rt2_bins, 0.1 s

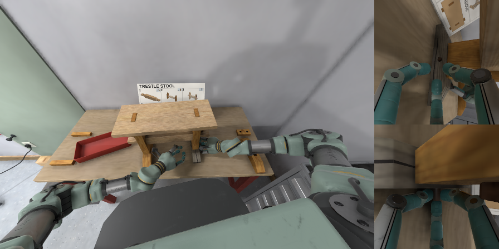R 493 -192 22, 61 41 -68, 76 -53 37, 10, tips 0 -14 146, 12 8 146, -9 5 145. L 456 -58 50, 61 -69 -38, 44 -10 89, 23, tips 0 19 147, 17 -10 146, -17 -9 147. Base. Camera 102 -18 670, 65 -14 -75, -22 -98 0

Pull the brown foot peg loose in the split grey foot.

0 128 128 128 128 128 128 255 128 128 128 128 128 128 128 128 128 125 131 131 128 128 128 197 128 132 128 131 127 128 125 127 128 128 128 128
